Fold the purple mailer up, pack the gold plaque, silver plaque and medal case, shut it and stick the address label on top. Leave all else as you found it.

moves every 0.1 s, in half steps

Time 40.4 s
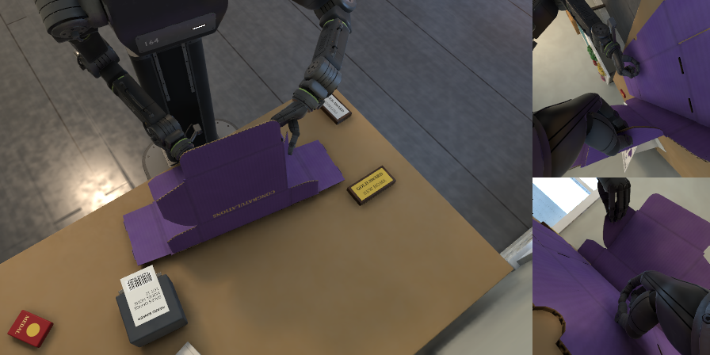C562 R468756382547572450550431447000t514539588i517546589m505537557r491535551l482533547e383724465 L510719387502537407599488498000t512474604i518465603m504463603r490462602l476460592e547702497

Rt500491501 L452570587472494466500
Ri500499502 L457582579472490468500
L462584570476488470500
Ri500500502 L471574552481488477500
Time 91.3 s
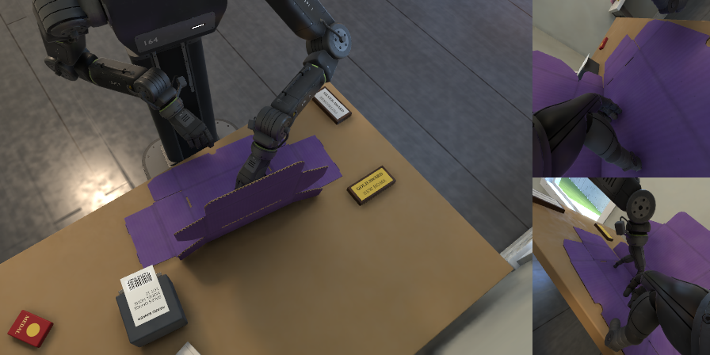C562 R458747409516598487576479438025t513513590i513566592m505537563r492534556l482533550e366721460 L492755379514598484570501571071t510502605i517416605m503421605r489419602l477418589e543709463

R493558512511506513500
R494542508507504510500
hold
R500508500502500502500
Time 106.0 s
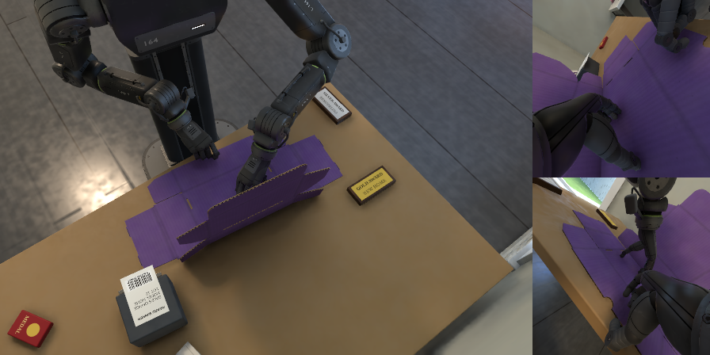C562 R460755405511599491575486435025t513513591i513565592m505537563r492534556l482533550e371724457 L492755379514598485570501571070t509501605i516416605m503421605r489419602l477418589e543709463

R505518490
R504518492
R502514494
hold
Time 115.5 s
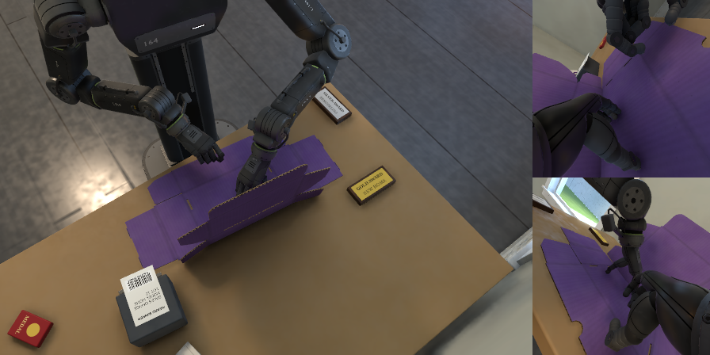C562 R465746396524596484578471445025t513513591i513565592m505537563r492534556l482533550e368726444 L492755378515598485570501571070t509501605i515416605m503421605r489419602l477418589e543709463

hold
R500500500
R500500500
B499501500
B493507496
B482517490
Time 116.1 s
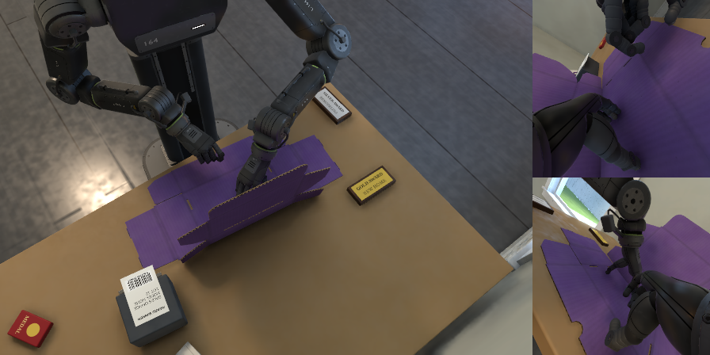C562 R465746397524596484578471444025t513513591i513565592m505537563r492534556l482533550e369726446 L492755379515598485570500571070t508501605i514416605m503420605r489419602l477418589e543709464

Lt504496501i503505501 B473526484
B469529483
Lt509503500 B473525485
Lt509505500i502505501 B484515491
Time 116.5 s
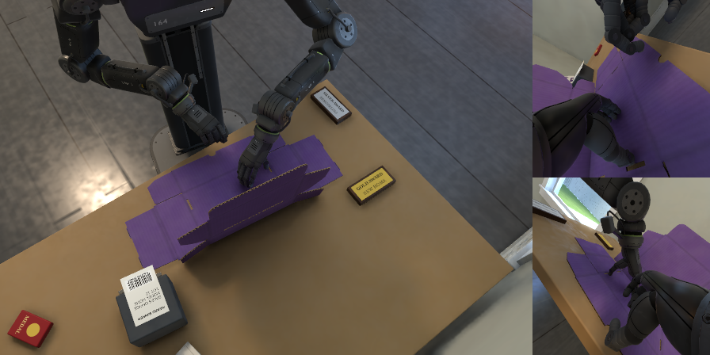C562 R467746413523596482575471441025t513513591i513565592m505537563r492534556l482533550e373726464 L493755393514598483574501567065t507495605i515415604m503420605r489419602l477418589e548709474

Lt506507499i502505501m501500500
Lt504509499i502506501
L499506492502500498500t504510499i502505501 B500500500
Lt503507500i502502501m500499500
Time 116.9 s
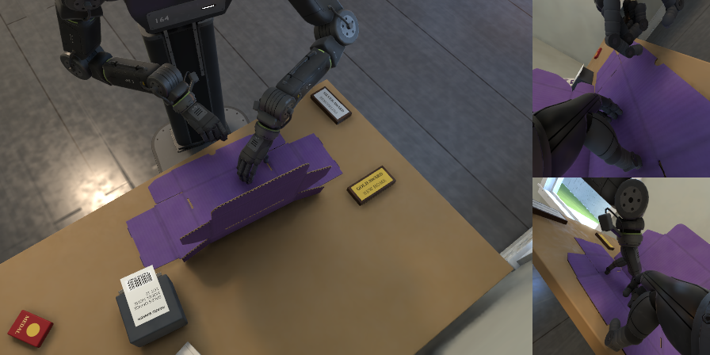C562 R467746413523596483575471440025t513513591i513565592m505537563r492534556l482533550e373726466 L493755394512598483575503567069t512501604i517421605m504420605r489419602l477418589e549709476

L504508500t503505500
hold
Lt503507499
R500500500
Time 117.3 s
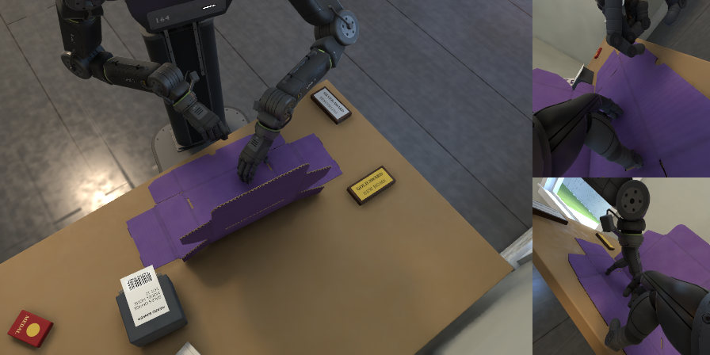C562 R467746414523596483575471440025t513513591i513565592m505537563r492534556l482533550e374726467 L493755394512598483575502567068t513501605i518420606m503419605r489419602l477418589e549709476

hold
Lt502507498i500499500
Lt502508498
hold
L500500500500500500500
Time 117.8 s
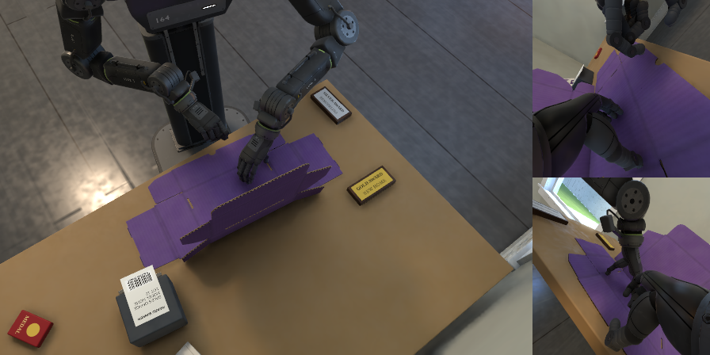C562 R467746414523596483575471440025t513513591i513565592m505537563r492534556l482533550e374726467 L493755394512598482575503566069t513501605i518420606m503419605r489419602l477418589e549709476

Li500499500
Lt502509498
Li500499500
Lt501504499
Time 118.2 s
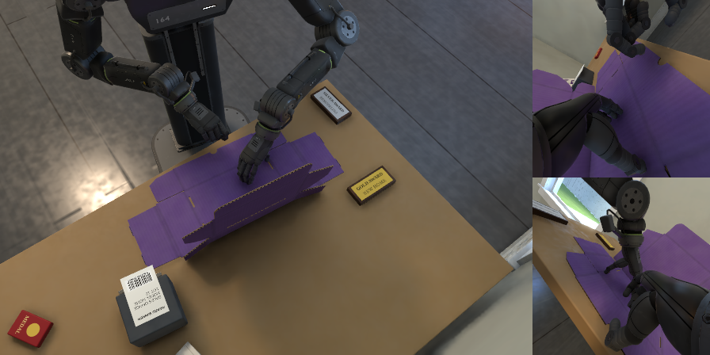C562 R467746413523596483575471440025t513513591i513565592m505537563r492534556l482533550e374726467 L493755393512598482575503566076t514507603i518419606m503419605r489419602l477418589e549709476

Lt500502500
Lt499497501
L496496496500496498500t498494501
L493488478502488498500
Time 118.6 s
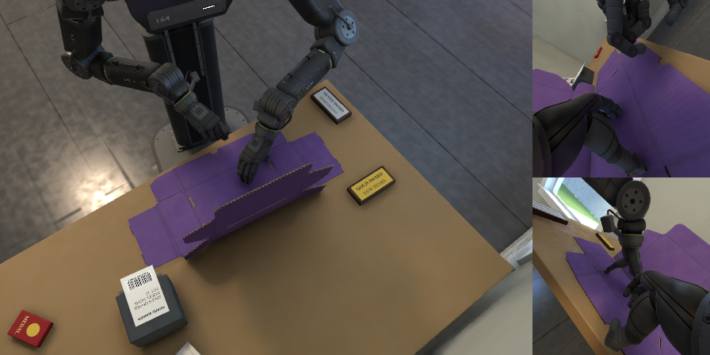C562 R467746414523596483575471440025t513513591i513565592m505537563r492534556l482533550e374726467 L493755393513598483574502567073t513505604i518419606m503419605r489419602l477418589e549709476

L491484453504482496500t499496501
L492486427504484496500
L495494418
L498504438
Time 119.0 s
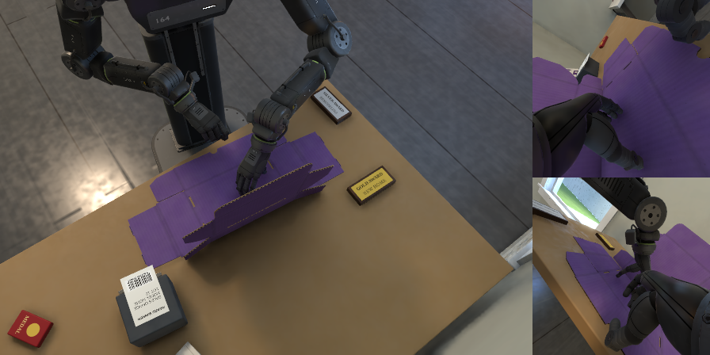C562 R467746413523596483575471440025t513513591i513565592m505537563r492534556l482533550e374726467 L492753381515598487568499573071t513502605i518419606m503419605r489419602l477418589e543710467

L498512466
L501518486
L502516492
L502514496
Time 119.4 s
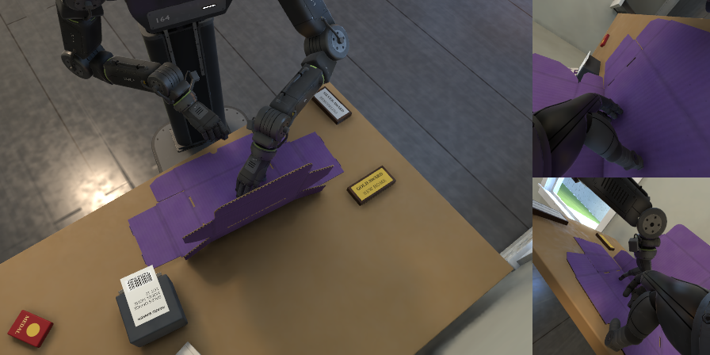C562 R467746414523596483575471440025t513513591i513565592m505537563r492534556l482533550e374726467 L492755378515598485568500573070t513502605i518419606m503419605r489419602l477418589e541710463

Li499500500
hold
hold
L503512514502502496500i499499499
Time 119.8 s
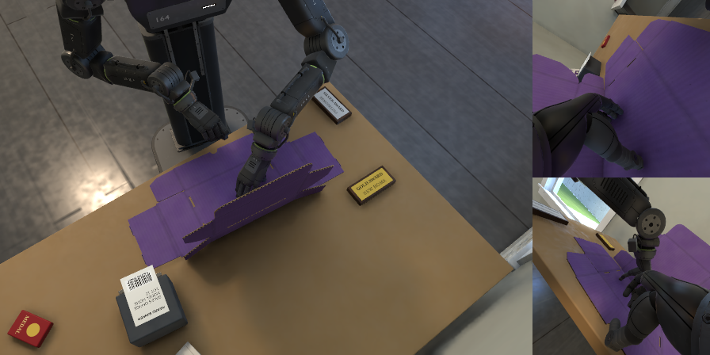C562 R467746414523596483575471440025t513513591i513565592m505537563r492534556l482533550e374726467 L492755378514598485569502573070t512502605i518420606m503419605r489419602l477418589e541710464

L504512532502504496500
L505512546502506496500
L505510554502506498500t503503499
L505508556502508500500t505503499i501504501
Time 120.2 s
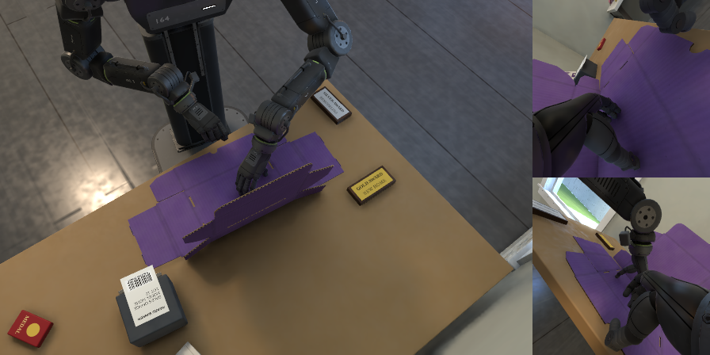C562 R467746413523596483575471440025t513513591i513565592m505537563r492534556l482533550e374726467 L493755385515598485571500571072t509501604i516415604m503419605r489419602l477418589e544710468

L503508554502508500500t506503499
L502510540t506502500i502506502
L501512522t506502500i502507502
L501514512t506502501i502508502
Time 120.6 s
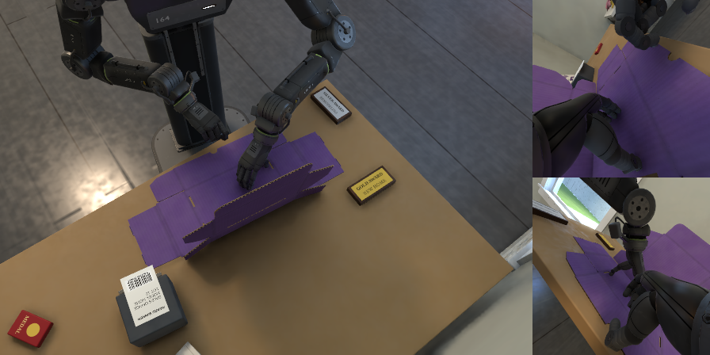C562 R467746414523596483575471440025t513513591i513565592m505537563r492534556l482533550e374726467 L493755390514598484573500569073t510502604i516415604m503419605r489419602l477418589e546710472

Lt507501501i503509502
Li503509502
L501514508t508502500i503510502
Li503511502
Lt509502500i504512502
R485496483502502502500t499495501i499505501 L509496511502494500500
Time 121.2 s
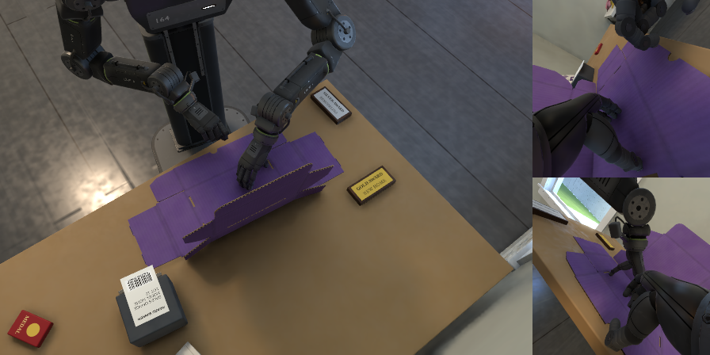C562 R467746413523596483575471440025t513513591i513565592m505537563r492534556l482533550e374726467 L493755390514598484573501569073t512503604i517416605m503419605r489419602l477418589e546710472

R457494451506504506500t499490507i499511507 L521462513504484502500t509501500i504512502
R433492424509506511500t499487511i499515513 L545446519504472504500i503512502
R418490407511506515500t501488512i500512511 L569450524505462508500t496499500i499500500
R414488402511506515500t503493507 L588472534507456512500t494499500i498493499
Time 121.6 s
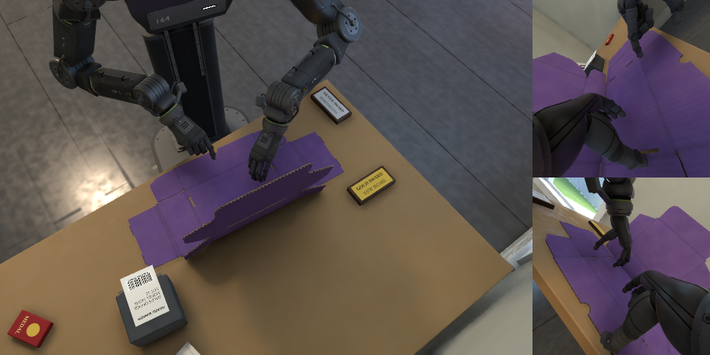C562 R456745401517598488575479437050t513498604i512583605m505537563r492534556l482533550e368725457 L501748393513599489560501580068t517503605i519426607m503419605r489419602l477418589e550708477

R414486402511506515500t501496502 L598484536509454515500t494499500i498492499
R414488402511506515500t499499500 L602490538509454515500t497499500
R414488402511508515500t498499500 L604490537509456515500
R424492397511514515500 L600492534507456514500
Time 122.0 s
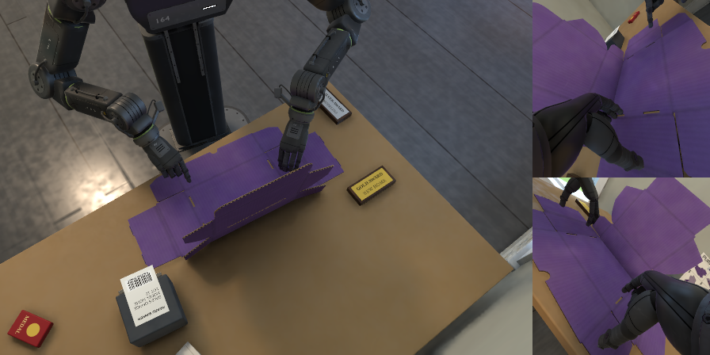C562 R441743384508600494573490433051t513496605i513583606m505537563r492534556l482533550e360720442 L519746400505600497536501593071t513502605i518420606m503419605r489419602l477418589e557703488

R445496390513522515500 L596492530507454512500
R465502386515530515500e520482405 L583498515507454508500
R479504380517536513500e521470387 L566504494510454505500
R485508379515538513500e520456379 L552508475512452503500
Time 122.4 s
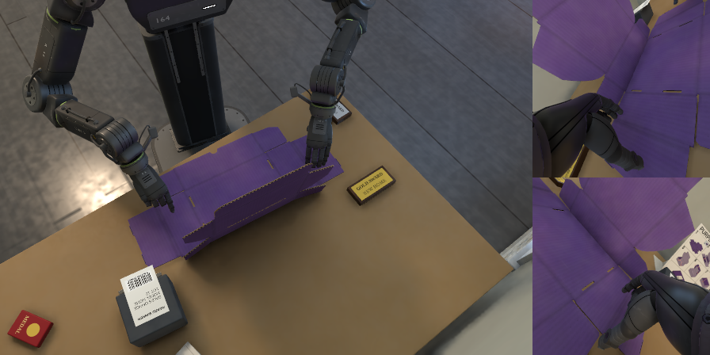C562 R435744364499600503561503421051t512496605i513583606m505537563r492534556l482533550e361716427 L533746402500600502510498600071t513502605i518420606m503419605r489419602l477418589e560699495

R493510379513536511500e525450383 L542510465512452501500
R507516382509526509500e539452394 L540510462510452499500
R529524386504516506500e564468412 L538510462510452499500
R536530408 L532514470508462499500
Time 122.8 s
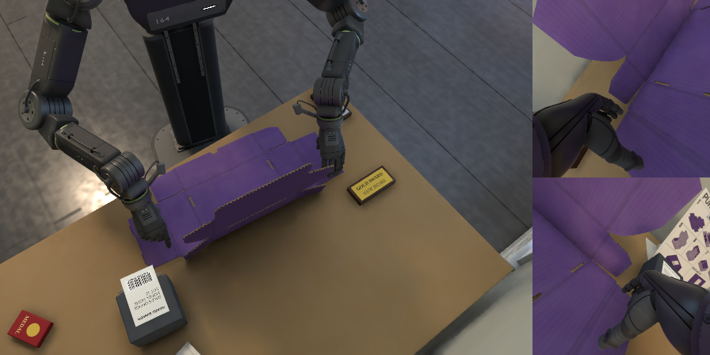C562 R437747344495599510548511413051t512496605i513583606m505537563r492534556l482533550e368709408 L540748395497600509481491598071t513502605i518420606m503419605r489419602l477418589e557703488

R529530446 L519520481506476498500
R515530477 L508526493502490498500
R506530494 L502528496
R502526500 L500524498
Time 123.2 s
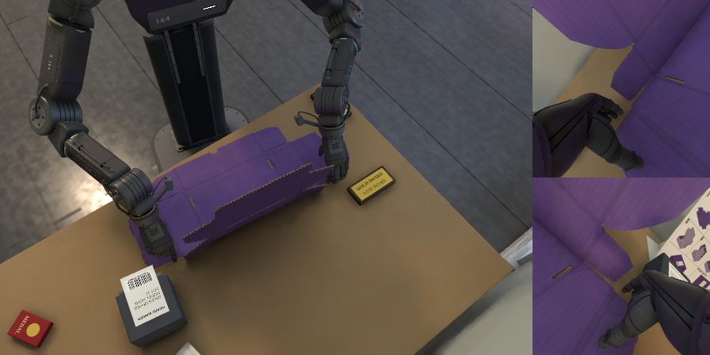C562 R440753338495599509548511413051t512496605i513583606m505537563r492534556l482533550e374709404 L542752393497599510474489596071t513502605i518420606m503419605r489419602l477418589e554705485

L500516500
hold
hold
hold
hold
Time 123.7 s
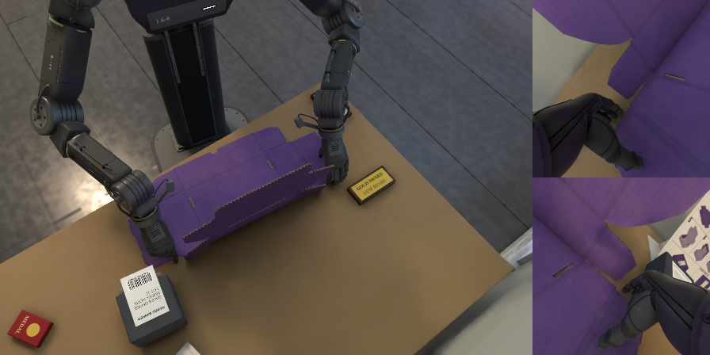C562 R440754338495599509548511413051t512496605i513583606m505537563r492534556l482533550e375709405 L542754393498599510474489596071t513502605i518420606m503419605r489419602l477418589e554706485

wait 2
R498498504 L500496504
hold
L500496506
R498498504
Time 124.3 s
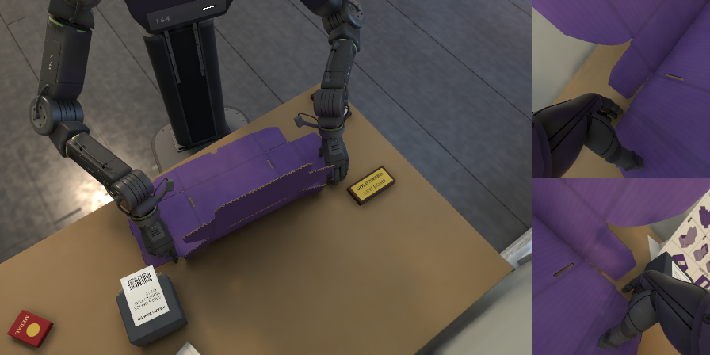C562 R440754339495599509548510413051t512496605i513583606m505537563r492534556l482533550e375709405 L542754394498599510474489596071t513502605i518420606m503419605r489419602l477418589e554706485

hold
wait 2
R500500502 L500502500
R500500504 L500502502
R497500514 L497502514500502500500
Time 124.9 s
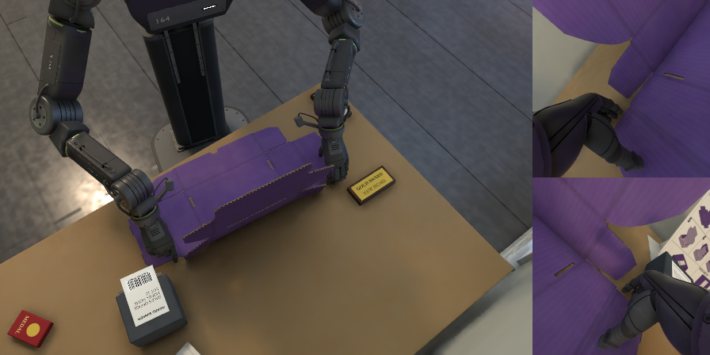C562 R440754339495599509548510413051t512496605i513583606m505537563r492534556l482533550e375709405 L542754394498599510474489596071t513502605i518420606m503419605r489419602l477418589e554706485

R492500528500502500500 L496500528500506500500
R490498537500504500500 L496500538500506500500
R489498541500506500500 L496500540500508500500
R490500539i500499500 L496500540500508500500
